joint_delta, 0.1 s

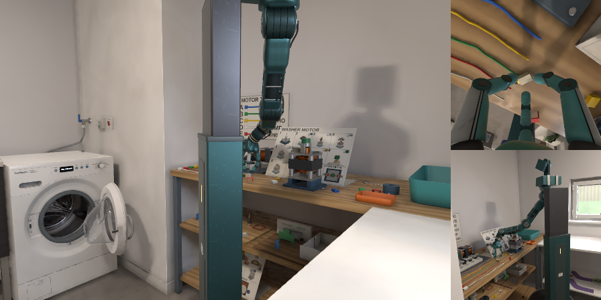R joints -75 31 50 43 -57 112, 139 522 47, -6 9 -99, 60 -79 -11, 35, tips 0 -26 153, 22 13 153, -22 13 153. Torso joints 781. Base. Camera -283 -900 296, 20 97 -10, 98 -20 0

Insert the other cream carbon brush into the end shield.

R501517436523533458501i499500500m500500500 B500500500
